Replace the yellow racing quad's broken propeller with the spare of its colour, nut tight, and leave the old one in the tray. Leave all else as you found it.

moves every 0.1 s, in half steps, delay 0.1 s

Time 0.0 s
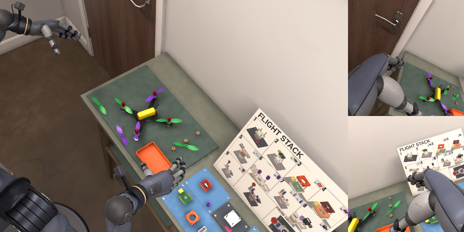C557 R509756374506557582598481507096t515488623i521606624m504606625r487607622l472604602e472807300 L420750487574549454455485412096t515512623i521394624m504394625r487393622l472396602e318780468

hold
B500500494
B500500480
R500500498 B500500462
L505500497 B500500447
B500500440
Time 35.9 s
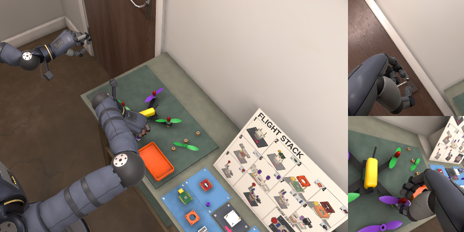C557 R485798427500600501599500486017t514531624i524563625m506563625r490540566l479539560e486726355 L435761496567559545451581468011t517472607i518435607m506456574r490460566l479461560e312740477

R498502500498606501500
R498502500498600501500e461526556
R500500500500588500500e458504549
R500500500500566500500
R500498500500532500500
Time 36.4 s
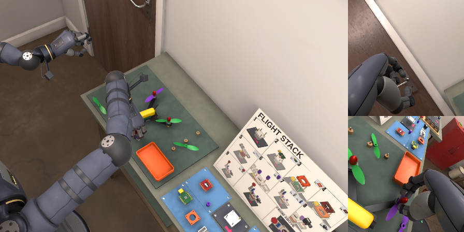C557 R485798427500600500551500414017t514531624i524563625m506563625r490540566l479539560e475731371 L436761496567559545451581468011t517472607i518435607m506456574r490460566l479461560e312740477

R500500498
R500500498500500500500
hold
Rt501504500i500496500m500495500
hold
R498500500i500496500m500495500
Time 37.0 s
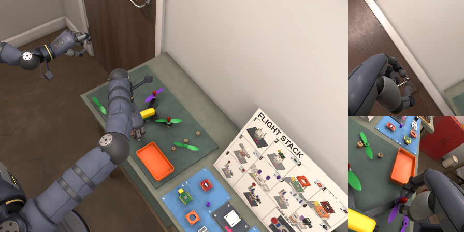C557 R485798427500600500544500410017t515531624i524563625m506563625r490540566l479539560e474732373 L436761496567559545451581468011t517472607i518435607m506456574r490460566l479461560e312740477

Rt500499500i500495500m500495500
R500500500m500495500
Ri500495500m500499500
Rt500502500i500499500m500499499
Rt500506499i499498499m500497498r500500499l500501499
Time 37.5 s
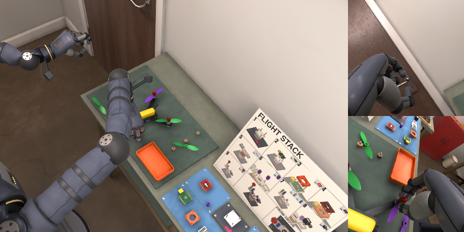C557 R485798426500600500544500410009t515532624i524555626m506556626r490540566l479539560e474732373 L436761496567559545451581468011t517472607i518435607m506456574r490460566l479461560e312740477

R500500502500486500500t501508498i499498498m500496498r500500497l500500497e499486496
R500500500500456500500t500506499
R500500500500428500500t500505498i499497498r500500497l501500497
R500500500500408500500t500506498i499496499m499495498r500500497l501501497
R500498500500400500500t500508498e530460446
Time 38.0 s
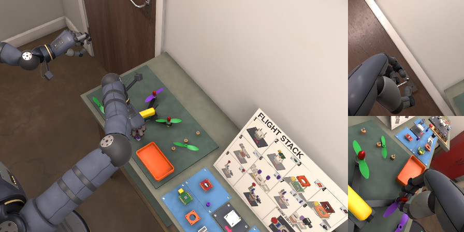C557 R485798427500600500574500433007t515535624i523556625m506556625r490540563l479539557e476728369 L435761496567559545451581468011t517472607i518435607m506456574r490460566l479461560e312740477

R498498500500396500500t500509498i499495499m500494498r500500497l500500498
R498500500500396500500t500510497m500495498r500500497l500500498e536470431
R499500498500398500500t500509497l500500498
R500500498500398500500r500501497l500501498
R500500498500396502500e541500413
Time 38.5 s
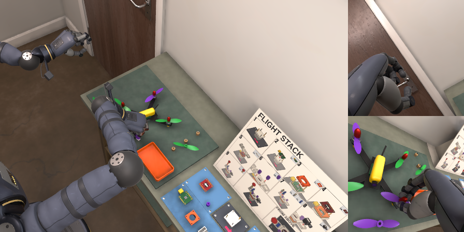C557 R484798427501600500597500523005t516535624i523556625m506555625r491540559l479540553e485720352 L436761496568559545451581468011t517472607i518435607m506456574r490460566l479461560e312740477

R500500498500396502500
R500500498502398500500r499501499l500501499e531512419
R500500498502404500500
R501500496500418500500e511504455
R502500499500430502500t499508497r500502499
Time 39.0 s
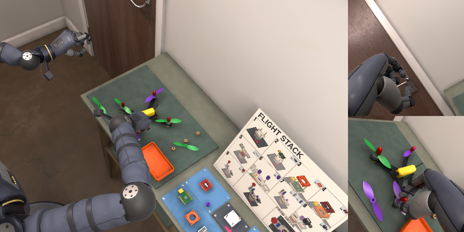C557 R484798426501600500547500588005t516535624i523556625m506555625r490542557l478541551e493722331 L436761496567559545451581468011t517472607i518435607m506456574r490460566l479461560e312739477

R502498499500436502500
R504500501501436502500e518552480
R504500501502436500500e522584487
R504498499500436500500
R504500499500430500500
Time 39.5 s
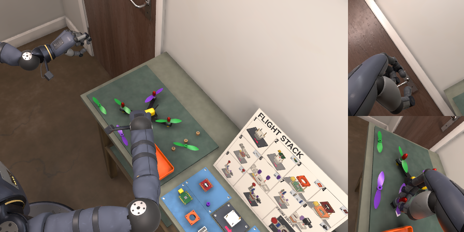C557 R485798426501600500481500598005t515535624i523555625m506555625r490543556l478541551e497732325 L436761496567559545451581468011t517472607i518435607m506456574r490460566l479461560e312740477

R500500500500422500500i500497498m500496498
R500500502500412500500t500510497i499496498
R500500502500402500500
R500500502500396500500i499496499e471522596
R500500502498396500500t499509497
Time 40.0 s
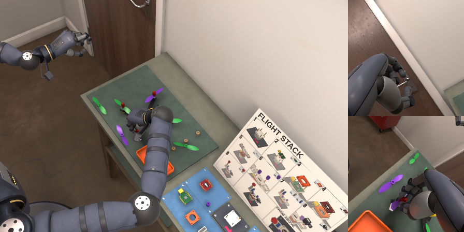C557 R485798426500600501417500555005t515535624i523555625m506555625r490543556l478541551e497747336 L436761496567559545451581468011t517472607i518435607m506456574r490460566l479461560e312740477

R500498502498402500500
R500500502498410500500
R500500502499436498500
R500498500499470498500
hold
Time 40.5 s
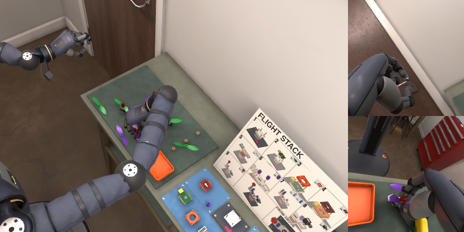C557 R485798427499600501401499484005t515535624i524556625m506555625r490543556l478541551e486749360 L435762496567559545451581468011t517472607i518435607m506456574r490460566l479461560e312739477

Rt499507498
Rt499505499i499497499m500497499
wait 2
Rt500503499i500499499m500499499
Rt500500499i501500500m500500499
R500498500500518500500t500498500i500502500m500502500e513494481
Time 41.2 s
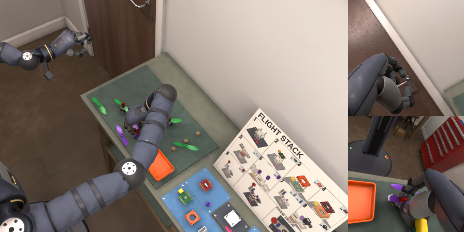C557 R485798426500600500401500483006t514534624i524556625m506556625r490543556l478541551e485749361 L436761496567559545451581468011t517472607i518435607m506456574r490460566l479461560e312739477

R500498500500550500500t500497500i500503500m500503500
R500498498500578500500t500497500i499503500m500504500
R501500496502594500500i500502500e549496399 Le500502500
R500500498502602500500t501500500i500503500m500504500r500499502l500499502
R499500498502604500500t500501500i500503500r500496503l500499504
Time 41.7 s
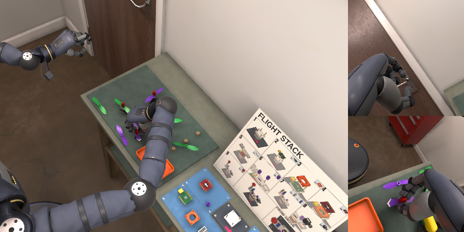C557 R485798426501600500409501542014t514531624i524560625m506560625r490543556l478541551e493748346 L436761496567559545451581468011t517472607i518435607m506456574r490460566l479461560e312740477

R496500499502600500500r500499505l500499503e521472417
R498498500502592500500r500499503l501499505e510446437
R498498500502584500500r500501505
R498498500502576500500t500499500l501499504e494432474
R498500500502570500500r500501503l500500502
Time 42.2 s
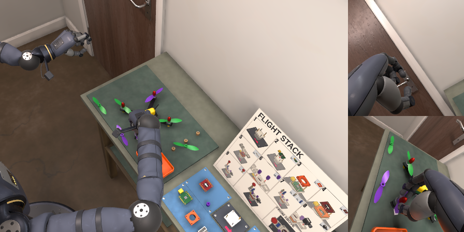C557 R485797426501600500466501594016t515532624i524562625m506562625r490541561l479540557e498738326 L436761496567559545451581468011t517472607i518435607m506456574r490460566l479461560e312740477

R498500500500568500500r500500502l500500502
R498500500500568500500l500500501e493476511
R500500502500568500500
R502500500500572500500r500499501
R500500502500584500500
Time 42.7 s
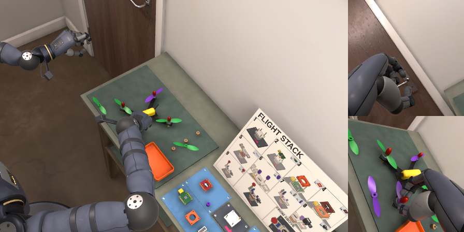C557 R485798426500600500534500594017t514531624i524562625m506562625r490541565l479539560e495727327 L436761496567559545451581468011t517472607i518435607m506456574r490460566l479461560e312740477

R497500503500598500500e479484567
R497500503500604500500
R500498502500606500500e463486589
R500500500498606500500
R502500500498604500500
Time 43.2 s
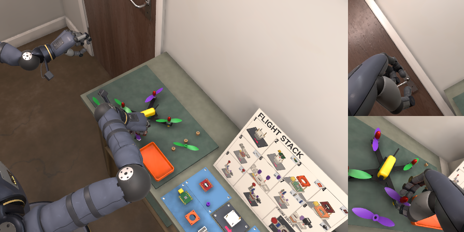C557 R485798427500600501595500531017t514531624i524562625m506562625r490540566l479539560e490724344 L436761496567559545451581468011t517472607i518435607m506456574r490460566l479461560e312740477

R500502500498604500500e458518582
R498502500498606501500
R498500500498606501500
R498500500498602501500e462532558
R498502500500592500500e462520550
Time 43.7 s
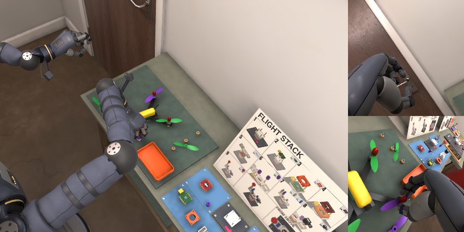C557 R485797427500600500580500439017t514531624i524562625m506562625r490540566l479539560e480729365 L435761496567559545451581468011t517472607i518435607m506456574r490460566l479461560e312740477

R500502500500578500500e465508539
R500500500500546500500
hold
hold
R500500498500500500500
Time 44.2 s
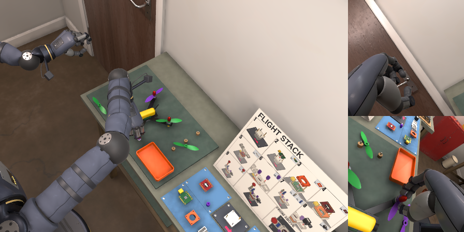C557 R485798427500600500544500410017t514531624i524562625m506562625r490540566l479539560e473732373 L436761496567559545451581468011t517472607i518435607m506456574r490460566l479461560e312740477

hold
Rt501503500i500497500m500496500
R502500499i500496500
R504500499i500496500m500496500e498494500
Rt500503500i500495500m500496500
Ri500496500m500496500
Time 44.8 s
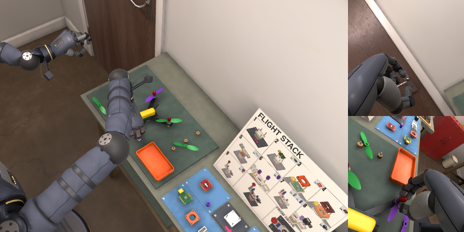C557 R485798426500600500544500410011t515533624i524559625m506559625r490540566l479539560e473731373 L436761496567559545451581468011t517472607i518435607m506456574r490460566l479461560e312740477

Rt500498500i500495500m501500500
Rt500501499i500499499m500499499
Rt501506498i499498498m500497498r500500498l500500498
R500500500500494500500t501510498i499497498m499495498r500500497l501500497
R498498500500468500500t500507499m500496499
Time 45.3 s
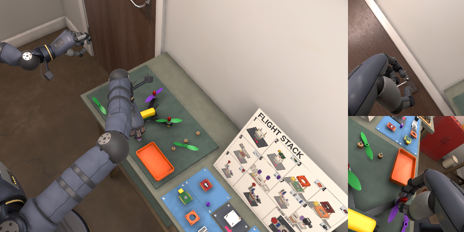C557 R485798426500600500544500410008t515534624i524556625m506557625r490540565l479539559e473731373 L436761496567559545451581468011t517472607i518435607m506456574r490460566l479461560e312740477

R500498500500438500500t500505499r500500497l501501497
R500498498500414500500t500505498m500496498r500500497e523460460
R500498498500402500500t500506498l500500498
R498500500500398500500t500508498i499496499m500496498r500500497l500500498
R498500500500398500500t499508497l500500498e536468433
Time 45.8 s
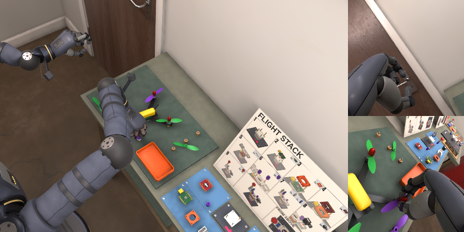C557 R485798426500600500587500451006t516535624i524556625m506556625r491540561l479540555e478724365 L436761496567559545451581468011t517472607i518435607m506456574r490460566l479461560e312740477

R498498500500396500500r500501497l500501498
R500498498500396500500l500501498
R500498498500398502500e541496413
R500498498500398502500r499501499l500501498
R500498498502400500500e534512418
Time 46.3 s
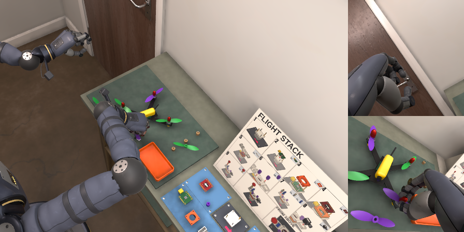C557 R485798426500600499590500543005t516536623i524556625m507556625r491541557l479541552e488719345 L436762496567559545451581468011t517472607i518435607m506456574r490460566l479461560e312740477

R500500498502402500500
R502498499502414500500t498508498r500501499e515506448
R502498499500428502500
R502498499500436502500
R502500500501438502500
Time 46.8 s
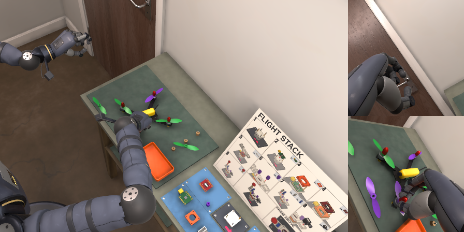C557 R485798426501600499528500596005t516536624i524556625m507556625r490542556l478542551e493721329 L436761496567559545451581468011t517472607i518435607m506456574r490460566l479461560e312740477

R504498501502438500500e521568483
R504498501500436500500e521588491
R504500499500432500500
R502502500500424500500
R500500500500418500500
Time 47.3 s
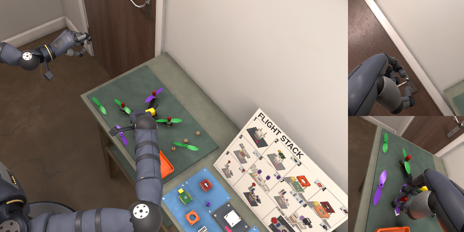C557 R485798426500600500470500595005t515535624i524555625m507556625r490542556l478542551e498738325 L436761496567559545451581468011t517472607i518435607m506456574r490460566l479461560e312739477

R500500500500410500500
R500500502500400500500e478526585
R500500502500396500500
R500498502500396500500
R500500502498404500500
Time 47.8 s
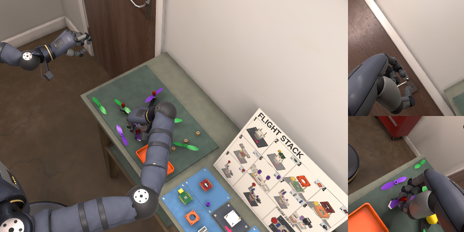C557 R486798426500600501408499540005t515536624i524555625m507556625r490542556l478542551e494748343 L436761496567559545451581468011t517472607i518435607m506456574r490460566l479461560e312740477

R500500502499418498500e452494591
R500498502499450498500
R500498500499480498500
hold
hold
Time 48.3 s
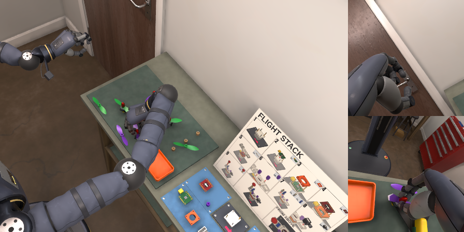C557 R485798426499600501401499483005t515536624i524556625m507556625r490542556l478542551e485748361 L435761496567559545451581468011t517472607i518435607m506456574r490460566l479461560e312740477

hold
hold
R500498500t499504498i500498499m500498499
R500498500500504500500t500501500i500499500m500499500
R500498500500532498500t500499500i500501500m500501500
R498498500500564498500t500498500i500503500m500503500e542498432
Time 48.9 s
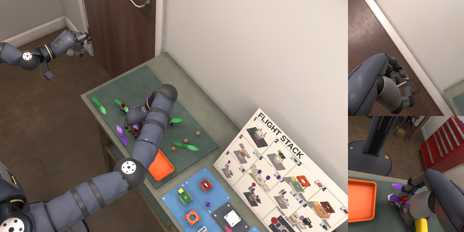C557 R486798426499600500401500484006t515535624i524556625m507556625r490542556l478542551e485748361 L436761496567559545451581468011t517472607i518435607m506456574r490460566l479461560e312740477

R501498496500586500500t500497500i500504500m500504500
R501498496501598502500e545492396 Le500502500
R499500498502604500500
R498500500502604500500t500501500
R498498500502596500500t501500500i500502500m500502500r500500503l500499504e516462422
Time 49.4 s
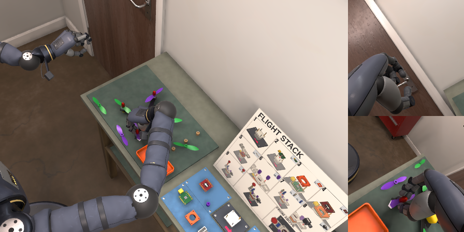C557 R486798426501600500418501557014t515532624i524560625m507560625r490542556l478542551e496747338 L436762496567559545451581468011t517472607i518435607m506456574r490460566l479461560e312740477

R498500500502588500500t500500501r500499504l500499503e506442444
R498500500502580500500t500499500r500498507l501498506
R498500500502572500500t500499500r500500504l500500503e493436480
R498500500501566502500r500500504l500500503
R498498500500566502500r500500502l500500502e488450507
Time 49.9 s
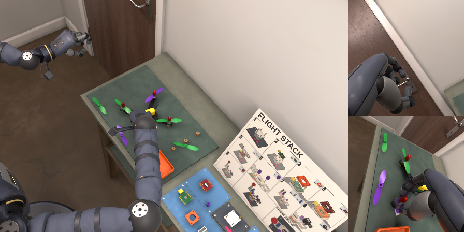C557 R485798426501600500483500599016t515531624i524562625m507562625r490541562l479540556e497733325 L436761496567559545451581468011t517472607i518435607m506456574r490460566l479461560e312740477

R498500500500568500500r500500502e495486511
R500500502500570500500r500500502e500510515
R502500500500576500500r500499501l500500501
R500500502500588500500r500499501
R497498503500600500500
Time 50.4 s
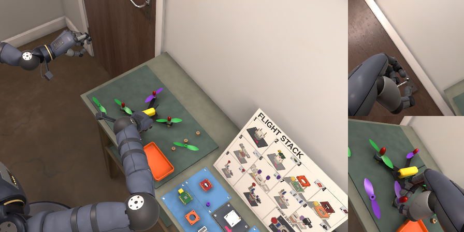C557 R485798426500600500538500592016t515531624i524562625m507562625r490541565l478540558e496728329 L436761496567559545451581468011t517472607i518435607m506456574r490460566l479461560e312740477

R497498503498604500500l501499501e472490586
R500500502498604500500e464490592
R502500500498606500500
R500500500498606500500e457506588
R498502500498606500500
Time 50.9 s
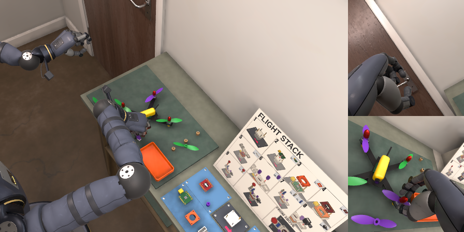C557 R485797426500600500599500516016t515531624i524562625m507562625r490540566l479539560e489727349 L436761496567559545451581468011t517472607i518435607m506456574r490460566l479461560e312740477

R498502500498604500500
R500502500498604501500e458524566
R500502500498600501500e454510558
R498500500500590500500e456500551
R498498500500570500500e464496536
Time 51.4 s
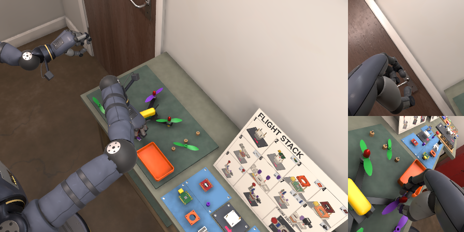C557 R485798427500600500570500429016t515531624i524562625m507562625r490540566l479539560e478731368 L436761496567559545451581468011t517472607i518435607m506456574r490460566l479461560e312740477

R500498500500536500500
hold
hold
hold
hold
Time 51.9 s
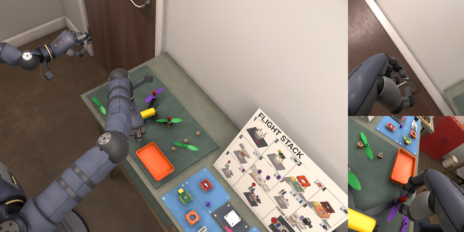C557 R485798427500600500544500410016t515531624i524562625m507562625r490540566l479539560e473731373 L436761496567559545451581468011t517472607i518435607m506456574r490460566l479461560e312740477

R500500498
R500502498
hold
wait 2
R500498500500502500500t500504500i500495500m500495500
R502498500
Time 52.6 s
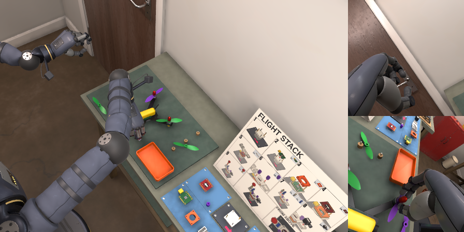C557 R485798426500600500544500410016t515531624i524562625m507562625r490540566l479539560e473731373 L436761496567559545451581468011t517472607i518435607m506456574r490460566l479461560e312740477

Rt500504500i499494500m500495500
Rt500504500i499494500m500495500
Rt500499500i500494500m500499500
Rt500502499i500498499m499498499
Rt501507498i499497498m499497498r500500498l500500499
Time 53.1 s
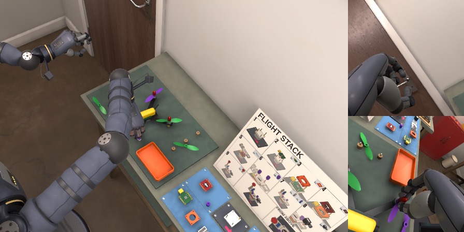C557 R485798426500600500543500410008t515534625i524556626m507557626r490540566l479539560e473731373 L436761496567559545451581468011t517472607i518435607m506456574r490460566l479461560e312740477

R500500502500494500500t501511497i498497498m499495498r500500497l500500497
R500500502500468500500t501508498i499497499m500497499l501500497
R500500500500438500500t500507498i499496498m500496498r500500497e515468475
R499500498500414500500i499495498r500500497l501501497
R500500500500402500500t500507498m500495498
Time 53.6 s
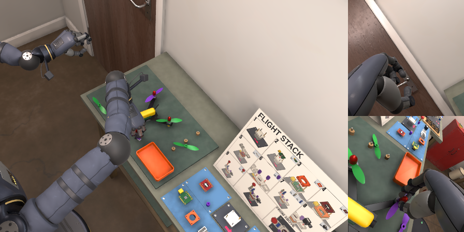C557 R485798427500600500563500423006t516536624i524556626m506557626r490540563l479539557e475728370 L436761496567559545451581468011t517472607i518435607m506456574r490460566l479461560e312740477

R500500500500398500500t500509497r500500497e534464439
R498498500500396500500t500510497i499495498m500495498r500500497l500500498
R499498498500396500500l500500498e538474425
R500500498500398500500m500494497r500501498
R500500498500398500500l500501499e540496415
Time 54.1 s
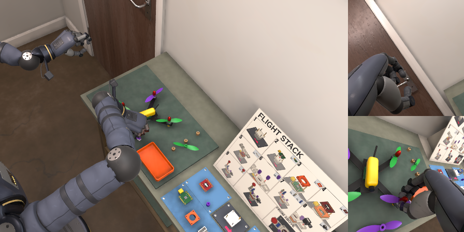C557 R485798427500600500600500506005t516536624i524555625m506557625r491540558l479540553e484720354 L436761496567559545451581468011t517472607i518435607m506456574r490460566l479461560e312740477

R500498498500396502500
R500500498500396502500r499501499l500501499e534512416
R500500498502400500500
R502498499502414500500e516506446
R502500499501426502500t499510497r500501499l500501499
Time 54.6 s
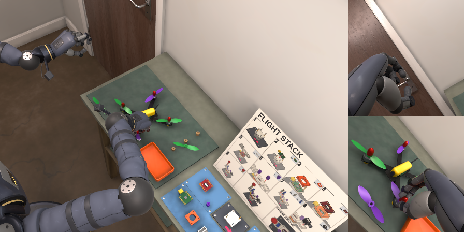C557 R485798426501600499553500585005t516536624i524556625m506557625r490541557l479541552e493721332 L436761496567559545451581468011t517472607i518435607m506456574r490460566l479461560e312740477

R502500500500432502500
R502498500501436502500
R504498501502438500500e521570483
R504500501500438500500e520588493
R504500499500432500500
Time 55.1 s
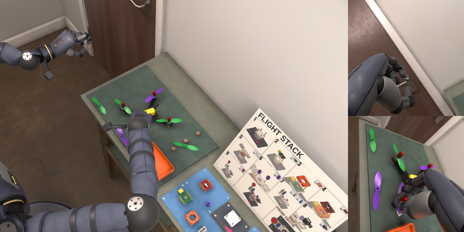C557 R485798426500600500492500600005t515536624i524555625m506557625r490542556l478542551e496730325 L436761496567559545451581468011t517472607i518435607m506456574r490460566l479461560e312740477

R502500500500424500500
R500500500500416500500
R500500502500406500500
R500500502500398500500e478524587 Le498500500
R500500502500396500500
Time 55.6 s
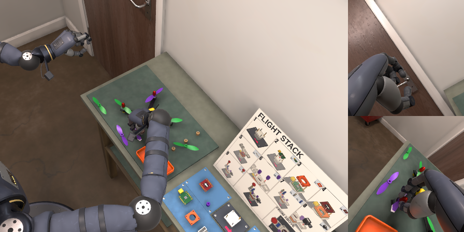C557 R486798426500600500428500569005t515536624i524555625m507557625r490542556l478542551e497747334 L436761496567559545451581468011t517472607i518435607m506456574r490460566l479461560e312739477

R500500502500398500500
R500500502498406500500
R500498502499422498500e451492585
R500498502499456498500
hold
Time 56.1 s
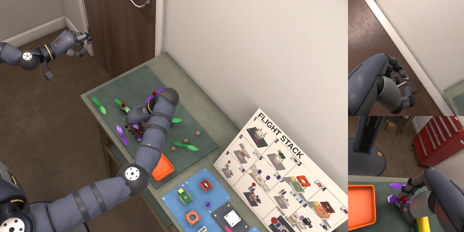C557 R486798426499600501401499490005t515536624i524555625m507557625r490542556l478542551e487749359 L436761496567559545451581468011t517472607i518435607m506456574r490460566l479461560e312739477

R500500498499498498500
hold
hold
Rt500507498i499497499m500496499r500501500
R500498498500504498500t500502500i500499500m500499500r500501500
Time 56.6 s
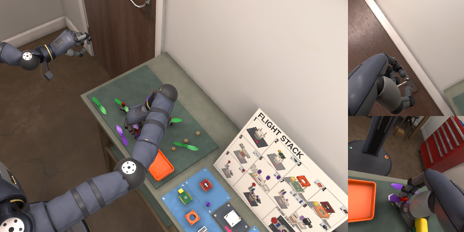C557 R486798427499600500401500483005t515536624i524555625m507557625r490542556l478542551e485748361 L436762496567559545451581468011t517472607i518435607m506456574r490460566l479461560e312739477

R500498498500532500500t500499500i500501500m500501500r500499500
R500498498500564500500t500498500i500502500m500502500r500499500e537498435 Le500502500
R502500499500586500500t500497499i500504499m500503499
R500498498500598500500t500497500i500504500m500503500
R499500498500604500500m500503499e538488394
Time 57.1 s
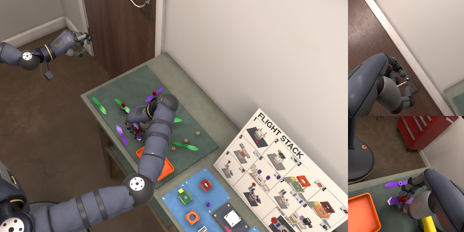C557 R486798426501600500405501532011t515533624i524559625m507560625r490542556l478542551e492748349 L436761496567559545451581468011t517472607i518435607m506456574r490460566l479461560e312739477

R499500498502604500500
R498498500502596500500i500501500m500501500r500500501l500500501e517462420
R498498500502588500500i500502500r500500503l500498504e506442444
R498498500502580500500r500499503l500499503
R498500500502572500500r500499507l501498505e493434480
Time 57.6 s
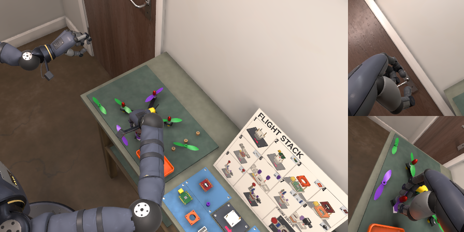C557 R486797426501600499464501593016t514531624i524562625m507562625r490542558l478541553e498740328 L436761496567559545451581468011t517472607i518435607m506456574r490460566l479461560e312740477

R498500500502566500500l500500503
R498498500502566500500l500500503e488452505
R498500501500568500500r500500502l500500502e496486509
R500500502500570500500r500500502e500510516
R501500502500576500500
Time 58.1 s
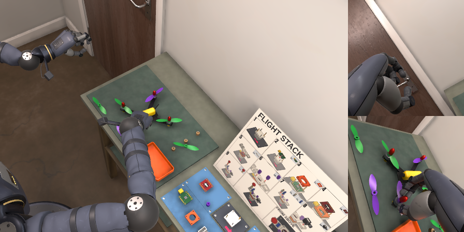C557 R485797426501600500526500597016t515531624i524562625m507562625r490541564l478540558e496727326 L435761496567559545451581468011t517472607i518435607m506456574r490460566l479461560e312740477

R500500502500588500500l500500501
R498498501500600500500
R500500502500604500500e470486585
R500500502500604500500l501499501
R500500502498606500500
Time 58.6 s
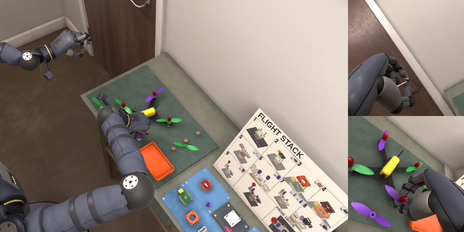C557 R485797426500600501590500544016t515531624i524562625m507562625r490541566l478540559e492727340 L435761496567559545451581468011t517472607i518435607m506456574r490460566l479461560e312740477

R500502500498606500500e459510588
R500500500498604500500
R500500500498604501500
R498502500498606501500e456524567
R498502500498600501500e452506560
